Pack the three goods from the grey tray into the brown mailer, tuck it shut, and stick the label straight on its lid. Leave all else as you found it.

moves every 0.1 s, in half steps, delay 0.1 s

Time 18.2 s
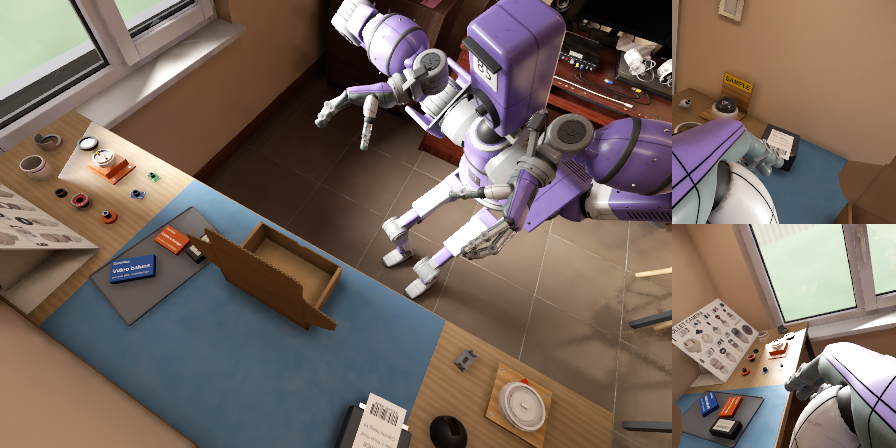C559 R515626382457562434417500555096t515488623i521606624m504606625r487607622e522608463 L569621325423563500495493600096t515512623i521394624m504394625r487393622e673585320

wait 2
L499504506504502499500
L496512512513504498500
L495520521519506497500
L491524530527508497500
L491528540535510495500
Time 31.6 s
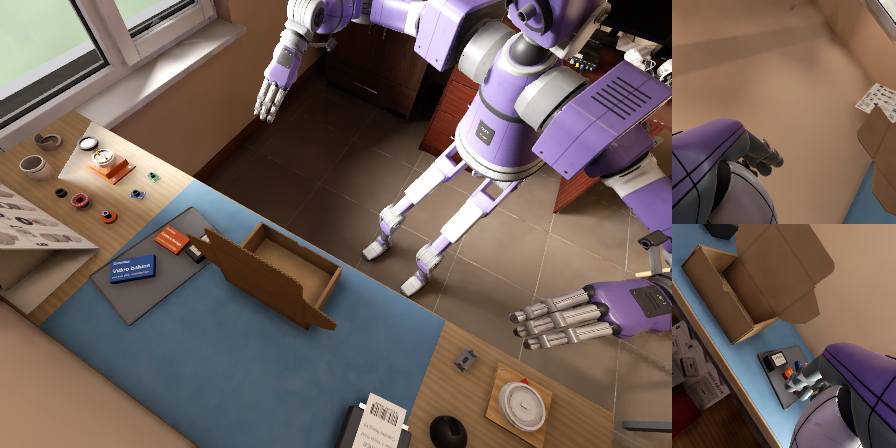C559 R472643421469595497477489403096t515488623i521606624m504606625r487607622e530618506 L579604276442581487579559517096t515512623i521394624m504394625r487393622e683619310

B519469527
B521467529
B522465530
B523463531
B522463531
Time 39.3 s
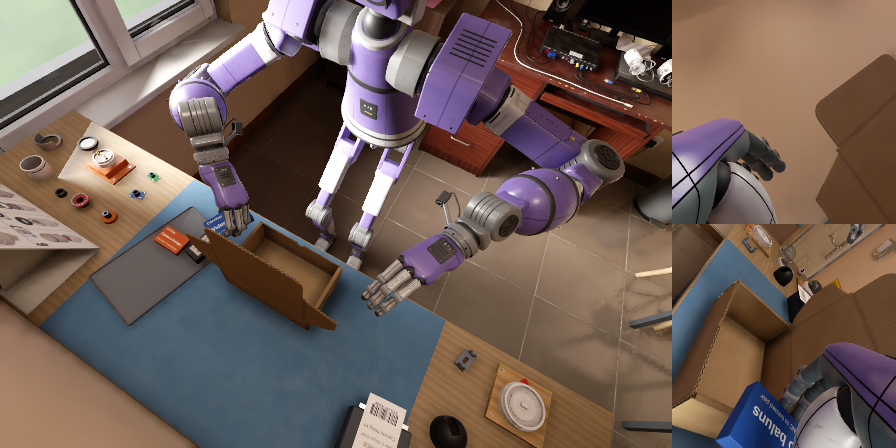C559 R458657340480595475568495427050t515511624i521576625m504577625r488572622e428644430 L534633295452581466566559547090t515506624i521401625m504401625r488400622e640615357

R587506444502476499500
R585516440502478499500
R578524440500480500500
R570528446498484501500
R558526454497488499500
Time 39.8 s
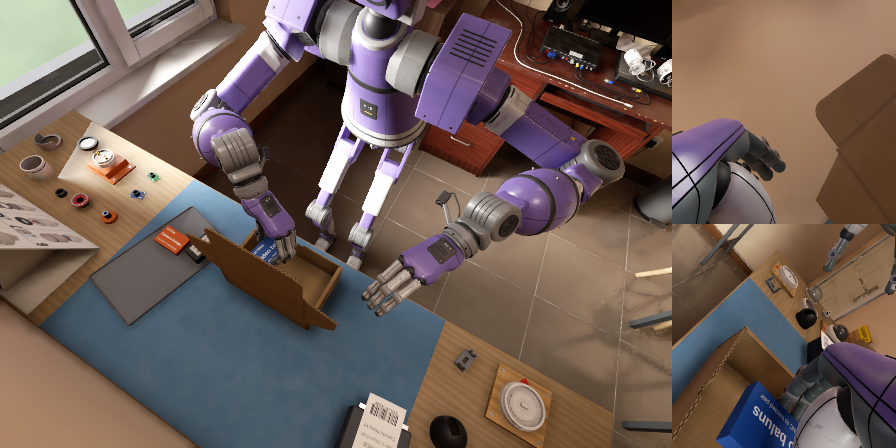C559 R482660325486595473582496444050t515511624i521576625m504577625r488572622e439646409 L534633295452581466566559547090t515506624i521401625m504401625r488400622e640615357

R541520468499492498500
R524514479499494498500
R512508489
hold
hold
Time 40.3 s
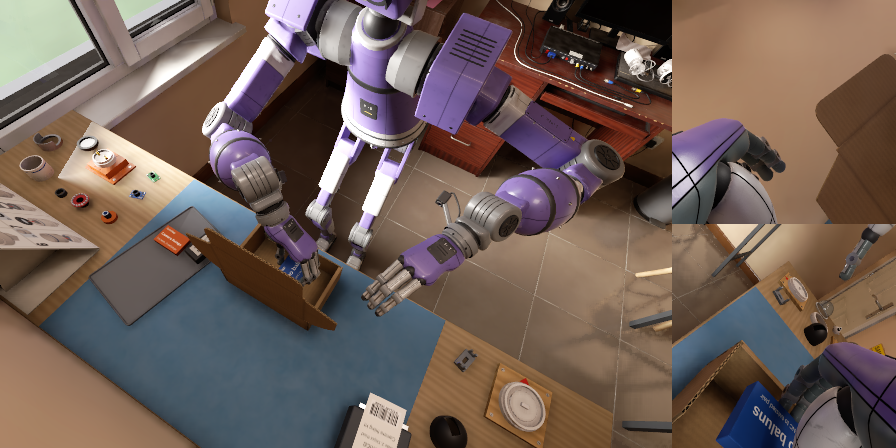C559 R493665317488595472587496450050t515511624i521576625m504577625r488572622e446647401 L534633295452581466566559547090t515506624i521401625m504401625r488400622e640615357

R500538500
R500578500
R500590500
R498584501
R500562500
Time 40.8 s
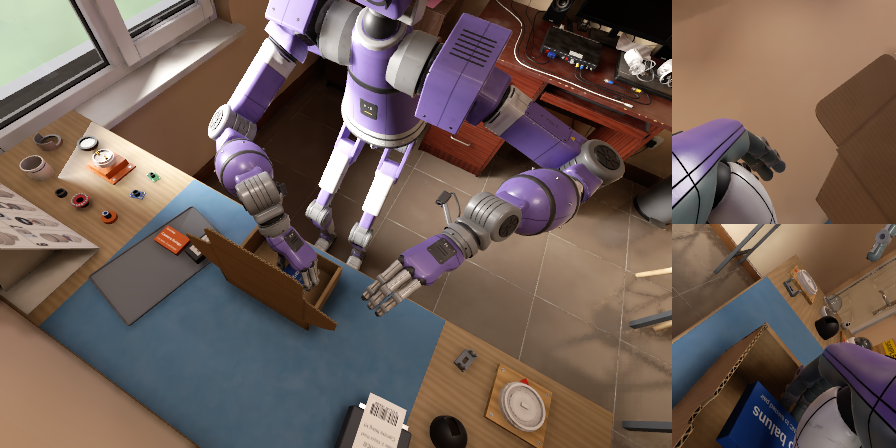C559 R493678317488595472586496450050t515511624i521576625m504577625r488572622e448652405 L534633295452581466566559547090t515506624i521401625m504401625r488400622e640615357

R500544500
R500522500
hold
hold
hold
